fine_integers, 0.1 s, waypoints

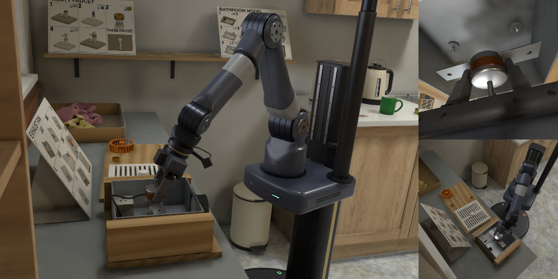R 599 49 120, 40 -16 -90, 36 93 -1, 54. Base. Camera 1081 911 593, -57 -76 -31, -81 59 6
59876,4874,12029,4851,26576,-1219,5444,0,0,0

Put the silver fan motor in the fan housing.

59773,4919,8374,4678,26569,-1180,4451,-28,-8,1
